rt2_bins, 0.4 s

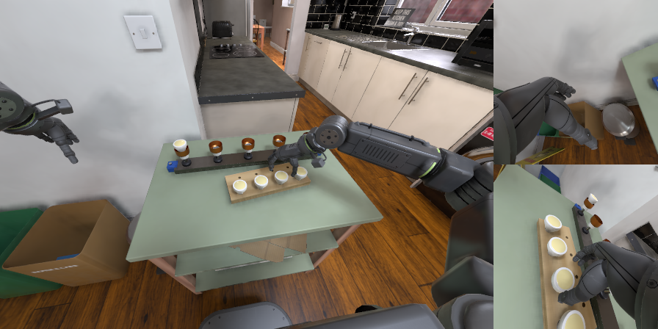R 496 -190 85, 1 0 -100, 57 82 1, 61, tips 13 2 105, 20 76 105, 5 76 105, -9 34 56, -18 33 50. L 527 380 222, 0 0 -100, -88 -48 0, 81, tips 13 10 103, 18 -89 104, 3 -90 105, -11 -90 102, -24 -88 86. Base. Head -9 44. Camera 134 -12 492, 70 -11 -70, -15 -99 0

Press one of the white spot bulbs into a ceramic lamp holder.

0 128 128 123 128 128 128 71 128 130 128 128 126 128 128 126 128 128 128 128 128 128 128 128 128 128 128 128 128 0 128 128 128 128 128 128 128 128 128 128 128 128 128 128 128 128 128 128 128 128
